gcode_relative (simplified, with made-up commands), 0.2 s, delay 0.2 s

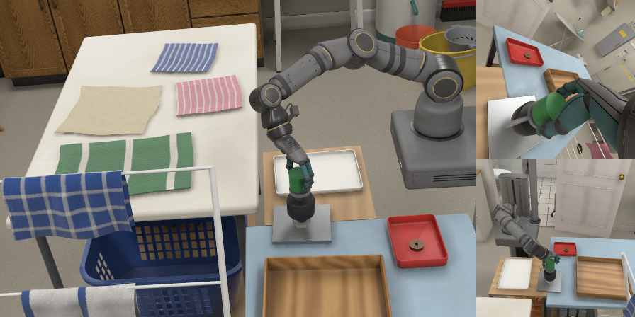R 462 309 162, 0 0 -100, -56 83 0, 59, tips 13 3 105, 18 75 105, 4 75 106. Base. Camera 467 1647 1221, 8 -80 -59, -99 -3 -10

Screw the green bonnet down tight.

G91 G1 X-0.3 Y0.2 Z-0.5 A0.0 B0.0 C0.0 S59.2
